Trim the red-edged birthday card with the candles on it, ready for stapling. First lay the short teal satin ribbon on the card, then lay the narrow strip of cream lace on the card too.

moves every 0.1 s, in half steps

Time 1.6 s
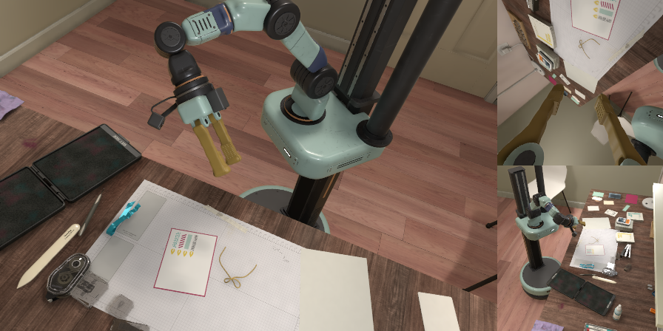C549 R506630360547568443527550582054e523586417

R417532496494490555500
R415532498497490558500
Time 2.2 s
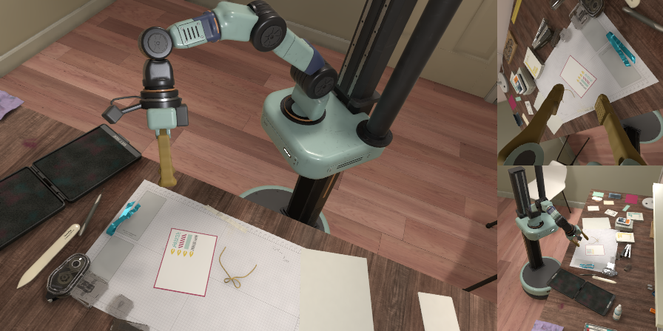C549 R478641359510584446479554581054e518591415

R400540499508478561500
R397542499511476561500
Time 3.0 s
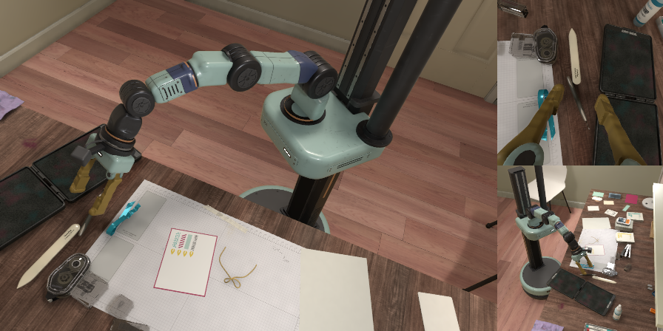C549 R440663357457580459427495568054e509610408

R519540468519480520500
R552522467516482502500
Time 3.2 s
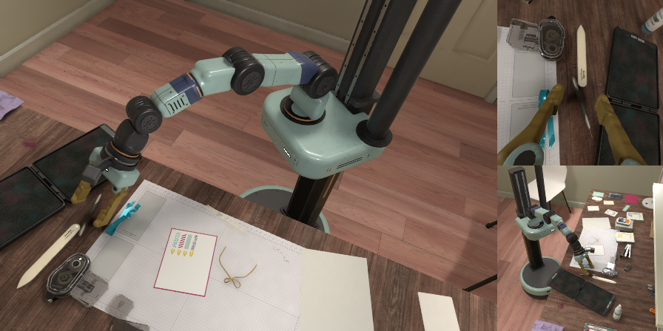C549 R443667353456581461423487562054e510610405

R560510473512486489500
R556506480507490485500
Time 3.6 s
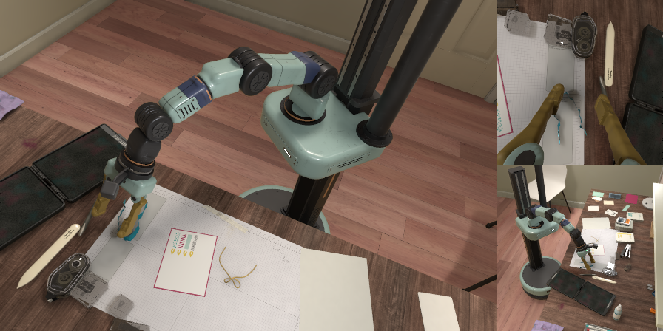C549 R454668349467587462417493556054e513608402

R527504491500496486500
R517504495499496490500
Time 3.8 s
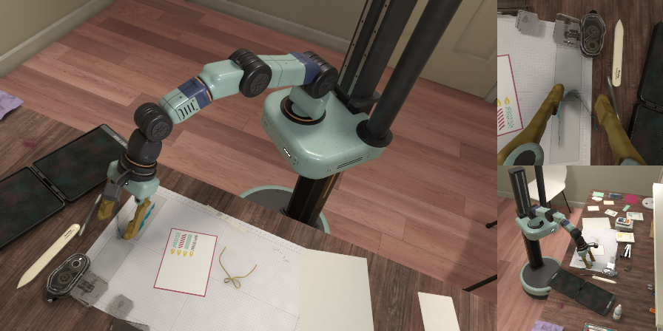C549 R457668348471588462416496555054e513609402

R507502499499498496500
hold
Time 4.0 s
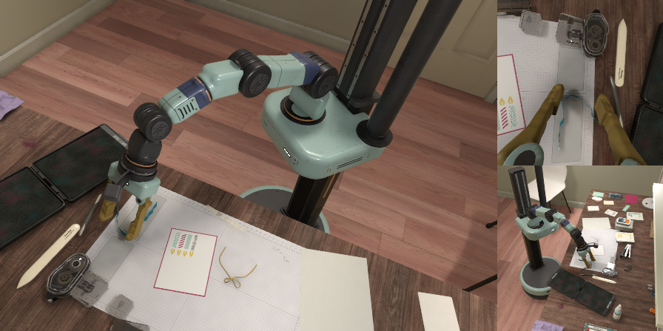C549 R457668348472588462416497554054e513609402

hold
hold
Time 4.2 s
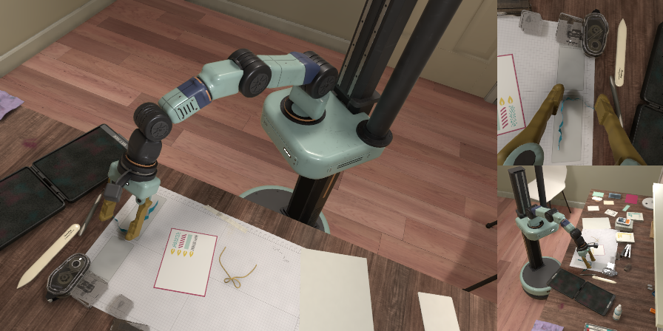C549 R457668348472588462416497554054e513609402

hold
hold
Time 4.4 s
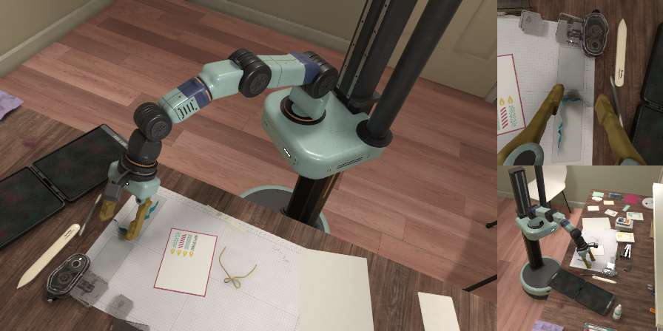C549 R457668348472588462416497554054e513609402

hold
hold
hold
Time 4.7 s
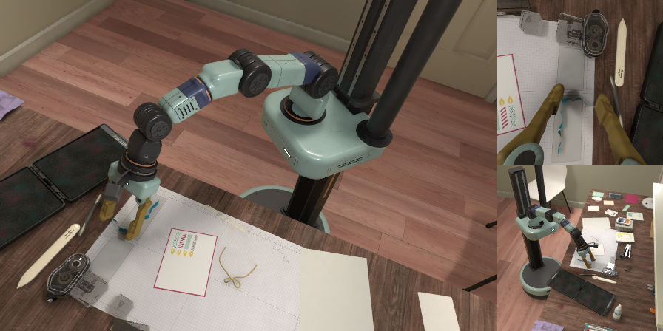C549 R457668348472588462416497554054e513609402

R503498503497490500536
R503498506497478500500
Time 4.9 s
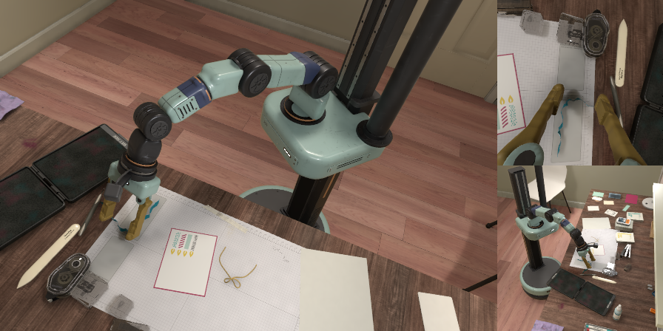C549 R458668349474588460415498552054e513608403

R503498509497466500500
R505500511494458500500
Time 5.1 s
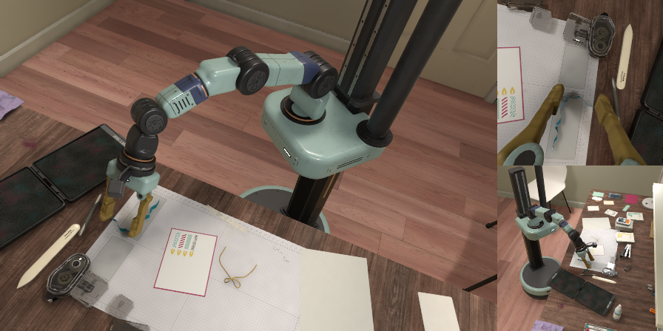C549 R458668349478587457409498542056e512609404

R505502511493458498500
R504506510496464498500
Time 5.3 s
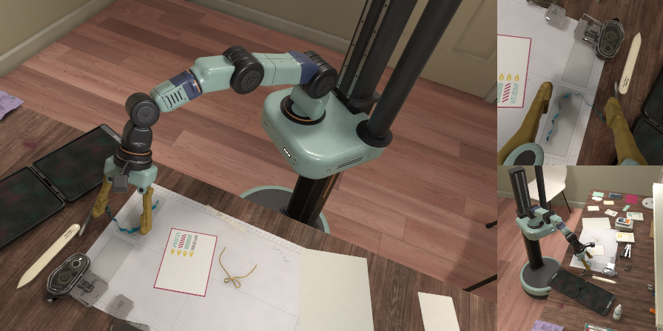C549 R458668351486586451404500527090e509611406

R503510506497476500500
R503514503499486501500
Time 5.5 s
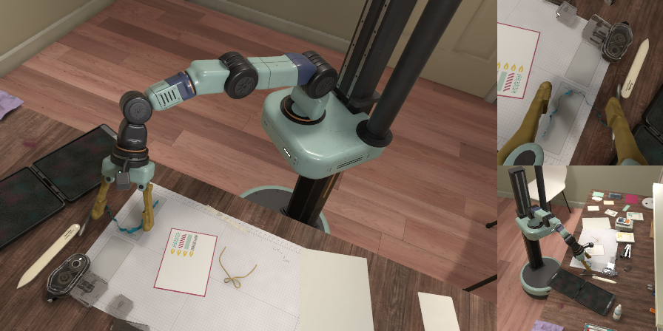C549 R459669351491586449402500518090e508615407

R501514501500494500500
R500512503
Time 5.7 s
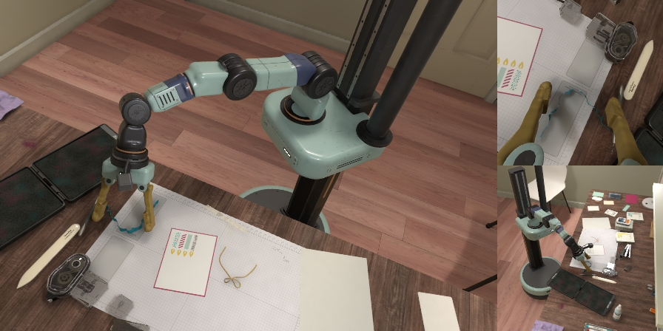C549 R459671351492586449401500515090e507616407

R499508501
R500504500500502500460
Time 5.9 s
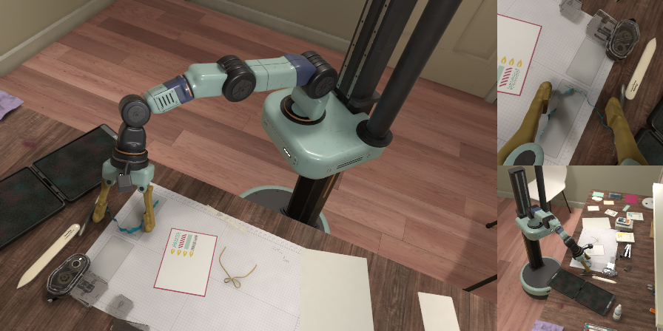C549 R459672352492586449401500515090e507617407

R500502500500500500460
R500500500500500500460
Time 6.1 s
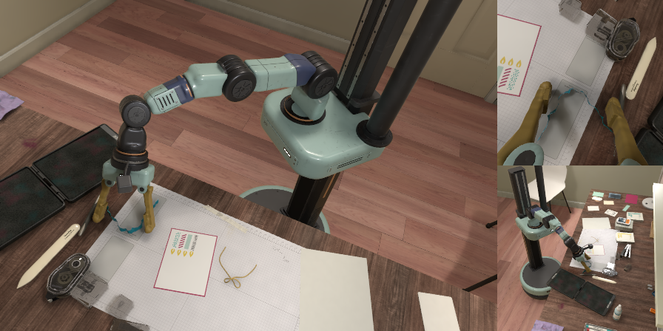C549 R459672352492586449401500515090e507617407

R500500500
hold
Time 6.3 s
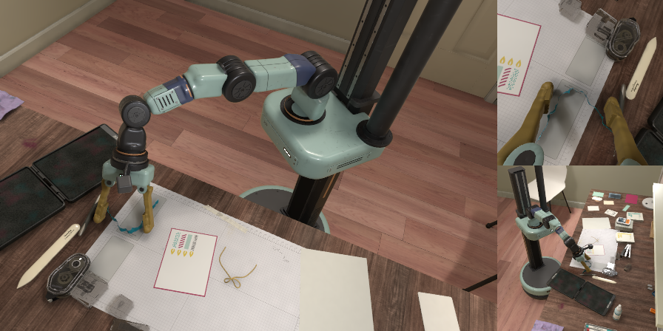C549 R459672352492586449401500515076e507617407

R500498500500500500460
R500500500500500500490
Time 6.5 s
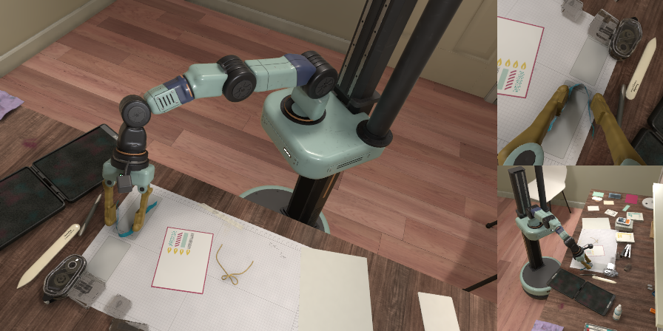C549 R459672352492586449401500515036e507617407

R500500500500500500490
R500500500500500500490
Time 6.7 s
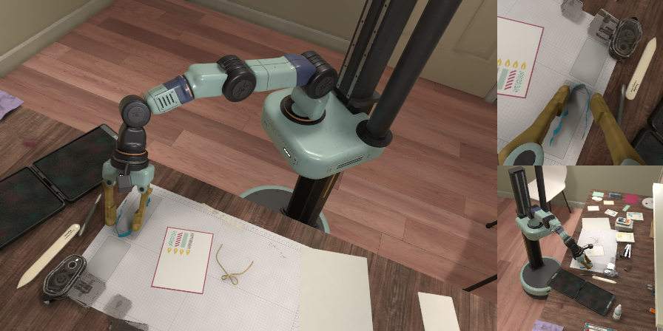C549 R459672352492586449401500515037e507616407

R500500500500500500490
R500500500500500500460
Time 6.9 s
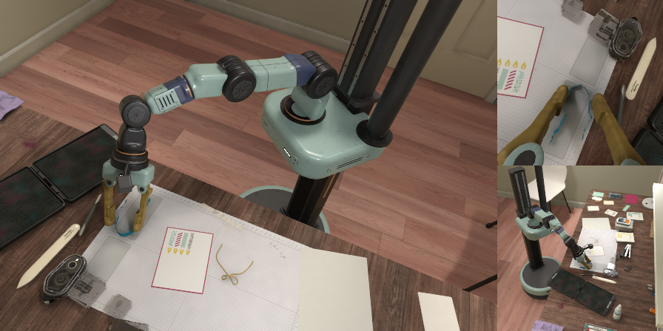C549 R459672352492586449401500515040e507617407

hold
hold
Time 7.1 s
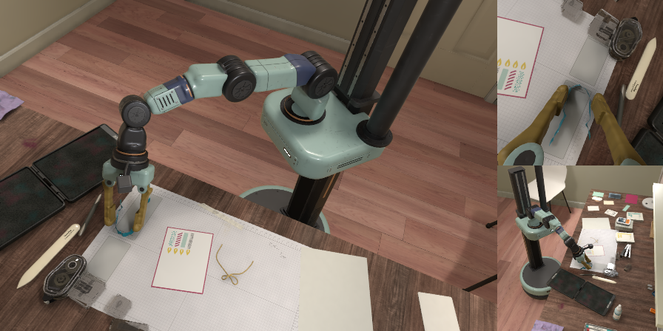C549 R459672351492586449401500515040e507617407

hold
hold
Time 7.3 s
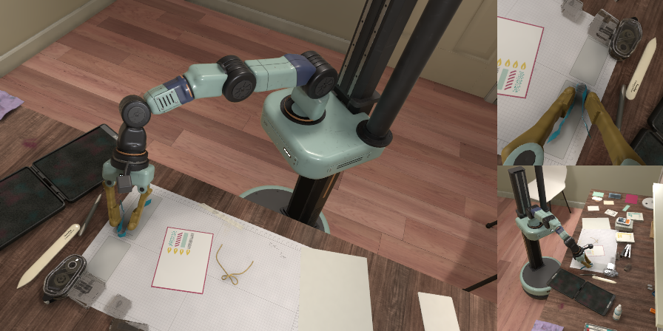C549 R459672351492586449401500515006e507617407

hold
hold
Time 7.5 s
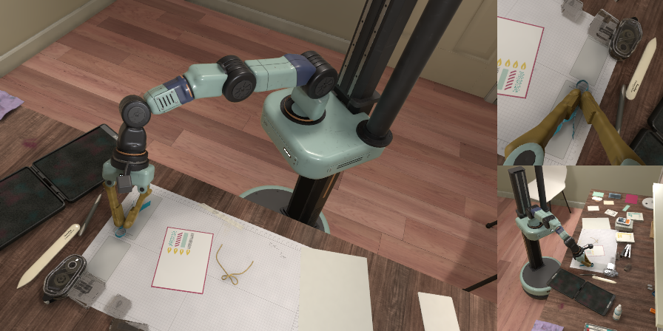C549 R459672351492586449401500515001e507617407

hold
hold
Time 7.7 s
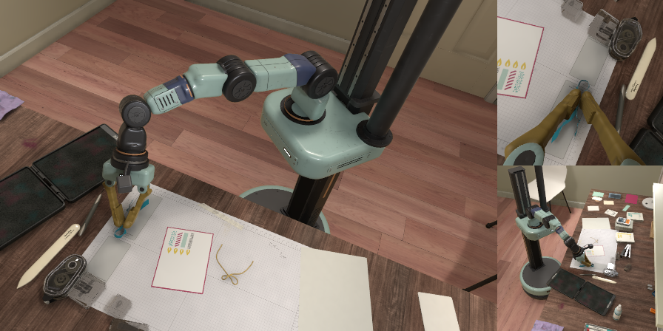C549 R459672351492586449401500515001e507617407

R500502500
hold
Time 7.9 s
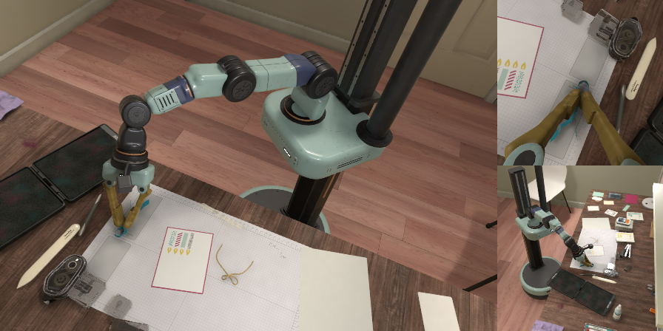C549 R459672351492586449401500515001e507617407

R500504500
hold
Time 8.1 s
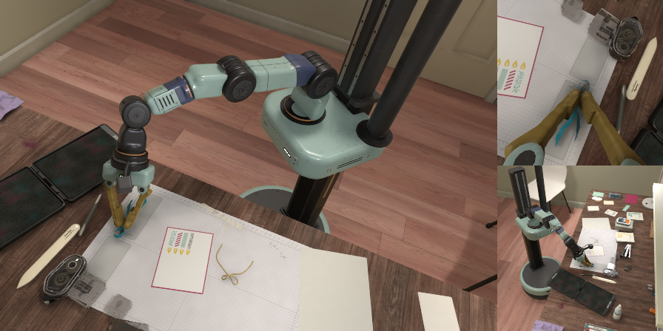C549 R459672351492586449401500515001e507617407

hold
hold
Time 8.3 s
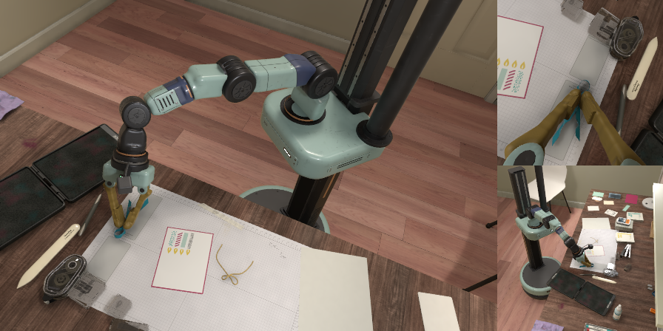C549 R459672351492586449401500515001e507617407

hold
R500498500
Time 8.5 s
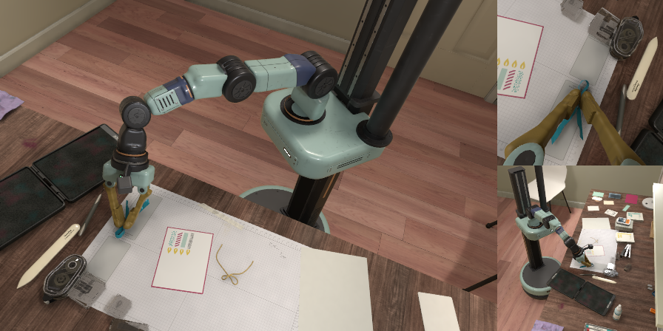C549 R459672351492586449401500515001e507617407

R509484497
R520468492501498499500
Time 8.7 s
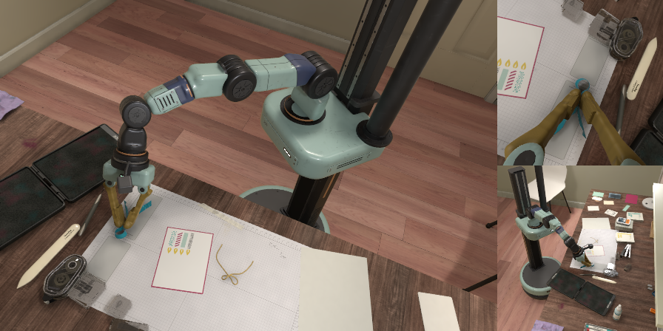C549 R459671351492586449401500515001e508615407

R546462481507498496500
R569464474513500493500
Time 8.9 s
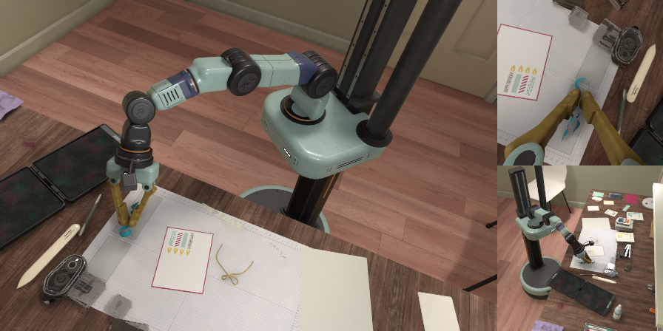C549 R463667350494587451401501514001e510610406

R582472467513500496500
R582484467510500499500
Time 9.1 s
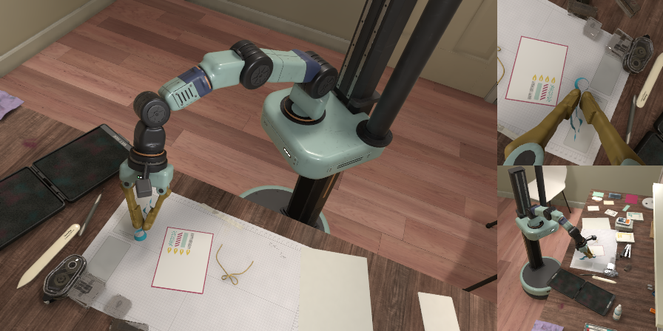C549 R472664346495589456401501515001e515604404

R572494471506498500500
R559500475503496500500
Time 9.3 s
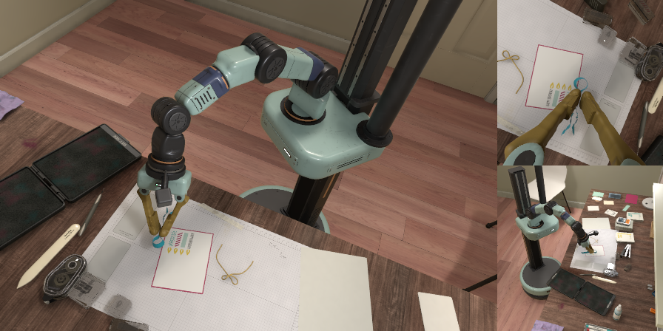C549 R480663343494590458401500515001e520599402

R543504481
R527506488500496500500
